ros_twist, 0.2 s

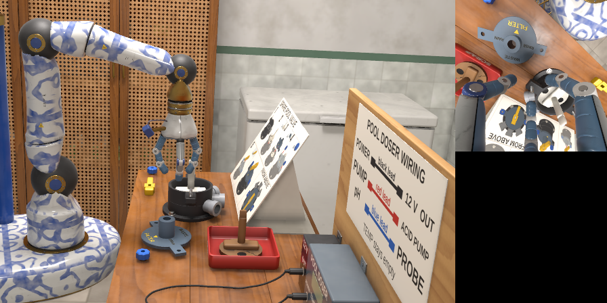R 345 -98 998, 0 1 -100, 20 98 2, 51, tips 0 -34 147, 29 17 147, -29 17 147. Camera -85 -1486 1507, 36 89 -30, 93 -36 6

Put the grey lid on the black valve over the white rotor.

twist: {linear: {x: -0.099, y: -0.143, z: -0.132}, angular: {x: -0.01, y: -0.03, z: 1.00}}
gripper: {position: 0.052}
thumb: {thumb_x: 0.000, thumb_y: 0.000, thumb_z: 0.000}
index: {index_x: 0.000, index_y: 0.000, index_z: 0.000}
middle: {middle_x: 0.000, middle_y: 0.000, middle_z: 0.000}
